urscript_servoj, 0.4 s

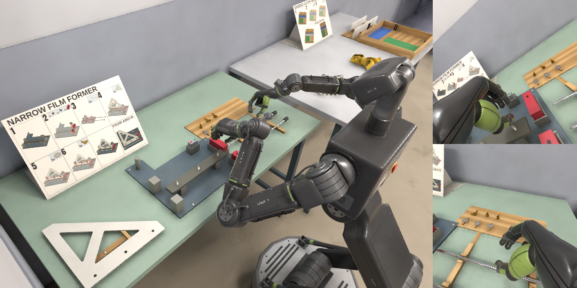R joints 69 52 -71 104 63 -51 67, 551 -139 98, 1 53 -85, 100 -4 -2, 29, tips 15 25 124, 23 69 125, 6 69 125, -10 40 67, -21 39 60. L joints 41 30 -33 132 17 -101 47, 487 149 152, 32 -4 -95, -95 -4 -32, 18, tips 15 -30 124, 21 -63 125, 4 -63 126, -12 -64 122, -28 -66 110. Torso joints 366. Base. Camera -131 895 980, 49 -56 -67, -72 -69 5
servoj([1.2044, 0.9116, -1.2326, 1.8214, 1.1021, -0.8937, 1.1760]) # right
rq_move(177) # right
set_thumb([0.015, 0.025, 0.124]) # right
set_index([0.023, 0.069, 0.125]) # right
set_middle([0.006, 0.069, 0.125]) # right
set_ring([-0.010, 0.040, 0.067]) # right
set_little([-0.021, 0.039, 0.060]) # right
servoj([0.7237, 0.5198, -0.5729, 2.2952, 0.2910, -1.7707, 0.8284]) # left
rq_move(207) # left
set_thumb([0.015, -0.030, 0.124]) # left
set_index([0.021, -0.063, 0.125]) # left
set_middle([0.004, -0.063, 0.126]) # left
set_ring([-0.012, -0.064, 0.122]) # left
set_little([-0.028, -0.066, 0.110]) # left
set_torso([0.366])
set_base([0.000, 0.000, 0.0000])

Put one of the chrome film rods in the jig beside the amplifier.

servoj([1.0836, 1.1186, -1.1840, 1.7182, 1.5787, -0.6365, 0.7210]) # right
rq_move(176) # right
set_thumb([0.015, 0.024, 0.124]) # right
set_ring([-0.010, 0.040, 0.066]) # right
servoj([0.8051, 0.2699, -0.7436, 2.1095, 0.1415, -1.7743, 0.8965]) # left
set_thumb([0.015, -0.031, 0.124]) # left
set_middle([0.004, -0.064, 0.125]) # left
set_ring([-0.013, -0.064, 0.122]) # left
set_little([-0.028, -0.065, 0.110]) # left
set_torso([0.365])
set_base([0.000, 0.000, 0.0001])
